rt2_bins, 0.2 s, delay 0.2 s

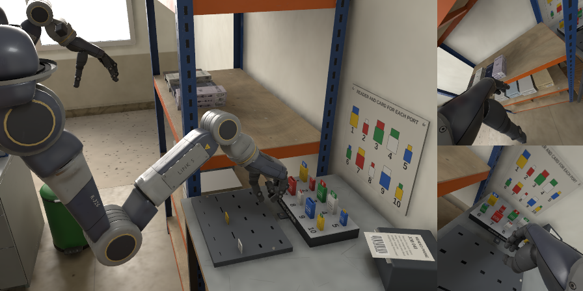R 554 -200 70, 2 0 -100, 96 -29 2, 12, tips 15 33 124, 23 60 125, 6 60 125, -10 40 66, -21 39 59. L 326 355 259, 0 0 -100, -100 0 0, 96, tips 15 12 123, 21 -106 124, 4 -106 125, -13 -107 122, -28 -104 102. Base. Camera 66 -790 583, 46 77 -44, 85 -52 -2

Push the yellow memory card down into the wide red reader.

0 103 141 119 127 129 128 223 128 128 128 128 128 128 128 128 128 128 128 128 128 128 128 128 128 128 128 128 128 0 128 128 128 128 128 128 128 128 128 128 128 128 128 128 128 128 128 128
